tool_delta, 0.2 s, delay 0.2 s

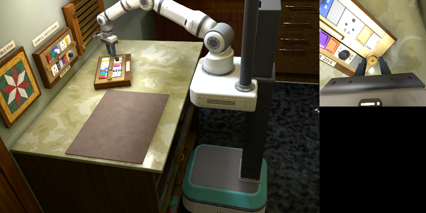R -382 870 1734, 0 100 1, -74 0 68, 36. Base. Camera 940, -6 60 80, 100 9 0

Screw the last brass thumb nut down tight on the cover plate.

R499495462500500500540 B500500500
